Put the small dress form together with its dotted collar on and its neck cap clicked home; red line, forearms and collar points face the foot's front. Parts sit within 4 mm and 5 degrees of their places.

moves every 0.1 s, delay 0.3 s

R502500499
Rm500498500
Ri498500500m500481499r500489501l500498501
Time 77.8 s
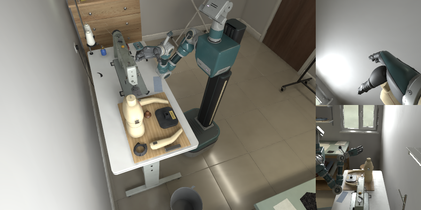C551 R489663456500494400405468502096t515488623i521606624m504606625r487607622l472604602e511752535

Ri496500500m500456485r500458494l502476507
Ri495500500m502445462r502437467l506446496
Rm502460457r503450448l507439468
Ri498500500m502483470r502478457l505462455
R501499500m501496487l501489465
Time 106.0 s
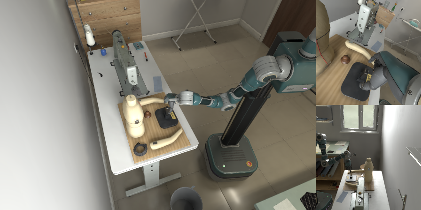C551 R516744444476597495470497595049t515503624i515590626m506544574r490540566l479539559e607735447

hold
hold
hold
R498498497500499501500
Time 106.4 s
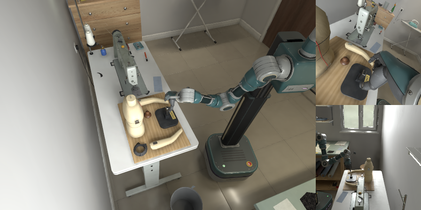C551 R516741444476597495470497595049t515503624i515590626m506544574r490540566l479539559e605734447

R492495493500498502500e494500491
R486492488500496504500e491501480
R481488484501495505500e489501471
R477483481501495506500e486500464
R474479479501495507500e484497457
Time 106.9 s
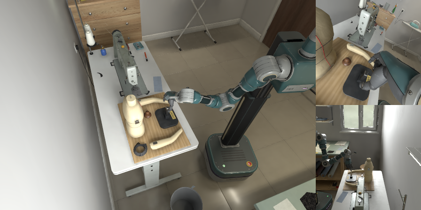C551 R514739443474596495468497595049t515503624i515590626m506544574r490540566l479539559e605734446

R472475479502494508500e483494452
R471470482504495508500e482490449
R471467486505496507500e480485448
R472466490505496506500e480480448
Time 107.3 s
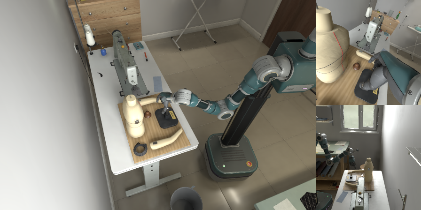C551 R503732434467594493461492592049t515503624i515590626m506544574r490540566l479539559e599734432

R475465495506497506500e480476450
R478466500507498505500e481473453
R480468504507499503500e481470458
R483471508507499501500e482468464
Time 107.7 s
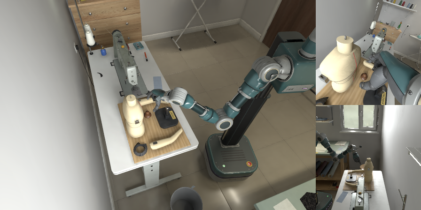C551 R490718429458591497456483588049t515503624i515590626m506544574r490540566l479539559e591728410

R486475510507499500500e484469470
R490479511507500499500e486472475
R493484511506500499500e488475481
R495488510505500499500e490480487
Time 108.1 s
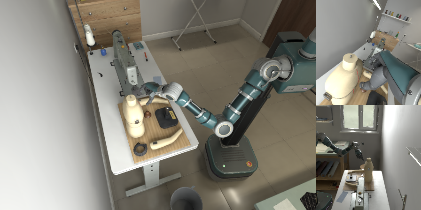C551 R481705431456589505454472585049t515503624i515590626m506544574r490540566l479539559e584716392

R496491508503500499500e492485491
R498494505502500499500e494490495
R500497503
hold
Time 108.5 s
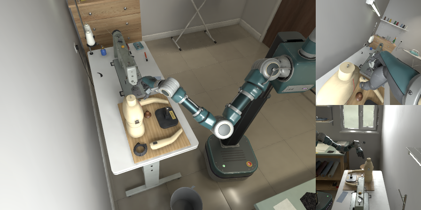C551 R478699435457590513453466582049t515503624i515590626m506544574r490540566l479539559e579705383

hold
hold
hold
hold
R502499502
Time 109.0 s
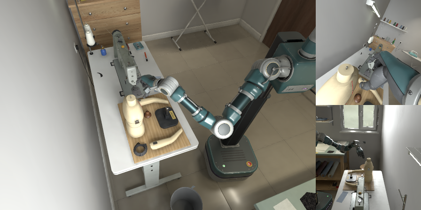C551 R477698436458590514453466581049t515503624i515590626m506544574r490540566l479539559e578703381

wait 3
Ri500501500
Rt500497500i501504500m499500508r500499503l500500501
Rt500492500i503509500m499506527r500497518l502496509
Rt500488499i505513499m498531545r497518546l500505534
Rt500488499i503508499m500553540r496557551l496535547
Ri501503500m500555523r497562534l490563532
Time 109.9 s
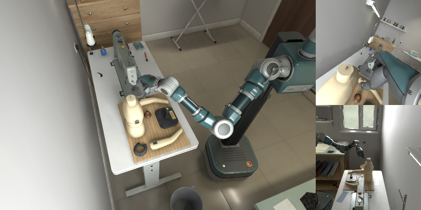C551 R477698436458590514453466581050t515503624i515591626m506543576r490540567l479539560e578703381

Ri501502500m498529505r500545509l492554509
Rm499515500r501520498l498529495
Rr501509498l501512495
hold
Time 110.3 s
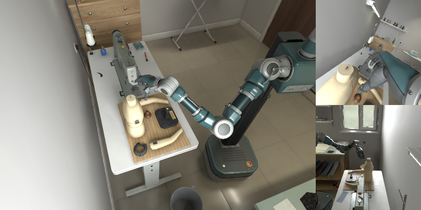C551 R477698436458590514453466581094t515488623i520604625m505591626r486586623l475571609e578703381

Rl500504498
R500499500t500509501i500495500m500495499r500495500l500497502
R497499496499499499500t500515501i500490500m500490499r500489500l500492504
R492496490497498497500t500513501i500490500m500489500r500488500l500491504
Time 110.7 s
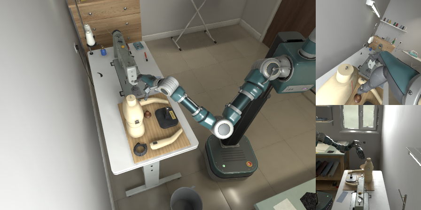C551 R477698436458590514453466581096t515488623i521604625m504606626r488607622l472603603e578703381

R484492482495497495500t500505500i500493499m500494500r500490500l500492503
R479488478494496493500t500502500i500499499m500495500r500495500
R477488477493496492500t500504500m500499500r500497500
R481490482494496493500t500509500i500498500m500498500
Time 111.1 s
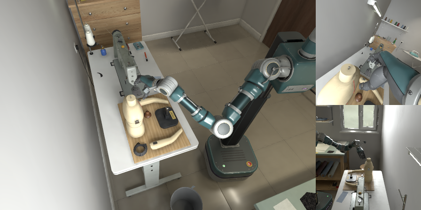C551 R476698434460591511451468581079t515501624i521593626m504597625r488597622l472596606e576701381

R489494491496497496500t500501500i500499500
R496498498t500497500i500499500m500497500l500501500
R500499501499500500500
R501499501l500500501
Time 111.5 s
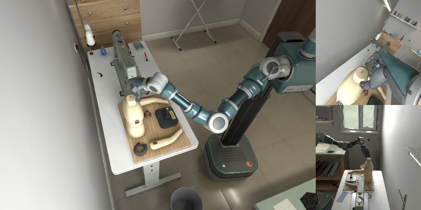C551 R467693424469595502445481581071t515506624i521592625m504593625r488591622l472592608e568690382

hold
hold
R499509502t500501500i500499500r500496500l501496501
R498518502500499500500t500510500i500495500m500497500
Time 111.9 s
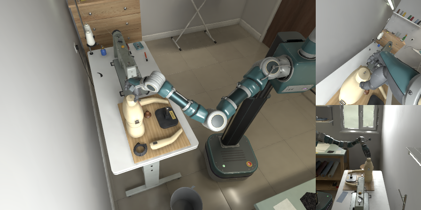C551 R466693423471596500444483581072t515504624i521590625m504591625r488591622l472594608e566688382

R497523501t500502500i500497500m500498500r500498500
R497522502t500507500i500495500m500497500r500499500
R497520502t500498500i500499500l499502499
R498516501
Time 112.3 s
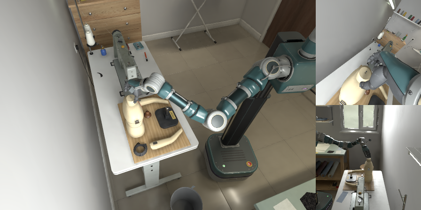C551 R465697423471596500443483580068t515506624i521589625m504590625r488588622l473586610e567690383

R500509501l499504499
Rt500499500
hold
Rl499503499
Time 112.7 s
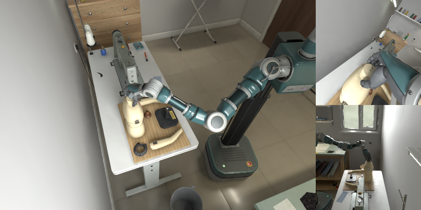C551 R463705423471596500443483580063t515508625i521586625m504587625r488587622l474584611e568692383

R501499501t500502500i500497500m500497500r500497500l500501499
Rt500508500i500491500m500492500r500492500l500495500
Rt500511500i500488500m500488500r500488500l500492499
Rt500511500i500489500m500488500r500488500
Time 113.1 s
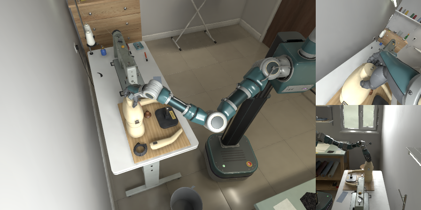C551 R463706423471596500443483580064t515507625i521586625m504587625r488587622l473588610e568693383

Rt500508500i500495500m500499500r500495500l499497498
Rt500504499m500499499r500496500l499495499
Rt501518496i500492498m500495498
Rt502530491i500484496m500490497
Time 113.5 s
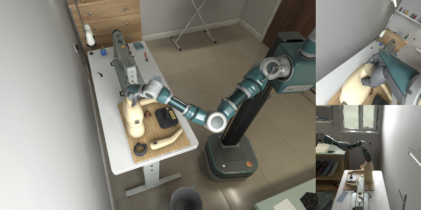C551 R463706424471596500443483580045t515516625i521574625m504577626r488574622l473578609e568693383

Rt502533490i500482496m500489498r500495499
R502496501t502534489i499480495m500486497r500494499l500499500
R501493501t502533490l500497500
R501487502
R502480502t501533490i499482496m501488497
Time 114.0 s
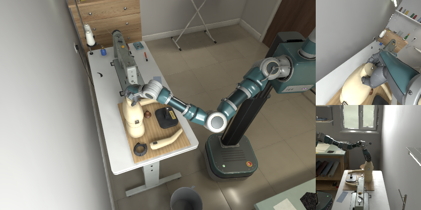C551 R463706423471596500443483580041t516519624i522574625m504578625r488573622l472574609e568693383

R502475502t501530492i499485497m501489498
R502471501500501500500t500527493i500486497m501490498
R502473501t500524494i500487497m501491498
R502479501t499522495i500489498r501497499
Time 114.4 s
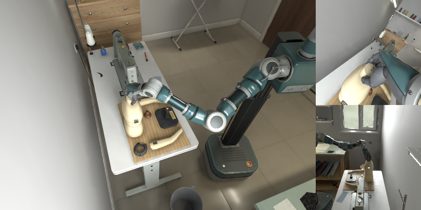C551 R463703423471596500443483580041t516518624i521572625m504577625r487571622l472571609e567691383

R501487501t499520496i499490498m500492498
R501492501t499519496
R502496501i499491498r500497499
Rt500522495i500490498
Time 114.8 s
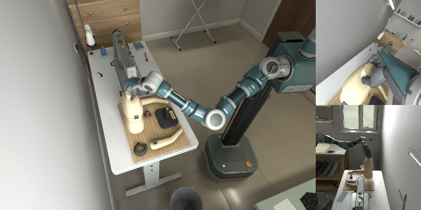C551 R463693423471596500443483581042t516518624i521573625m504577626r487571622l472571609e565687383

Rt501524494i500489497m501492498
Rt501526494i499488497m501491498
Ri499488497
R502496501t501528493i499487497m500490498
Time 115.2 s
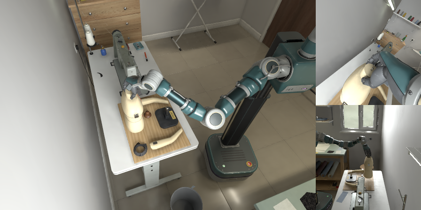C551 R463691423471596500443483581042t515517624i521572625m504577626r487571622l472571609e564686383

R502493502
R503488502
R504483503
R507478504
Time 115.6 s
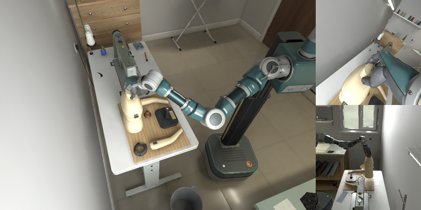C551 R463691423471596500443483581042t515518624i521572625m504577626r487571622l472571609e564686383

R511474505t501527493i500488497
R518471507
R526470511499500500500t501526494m501491498
R533473514
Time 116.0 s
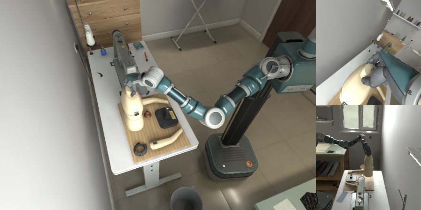C551 R464686424471596500443483581042t515518624i521572625m504576626r487571622l472571609e563684383

R538478516
R542485517
R543490518500500499500t501525494i499489497
R544495518i499489498e507509497
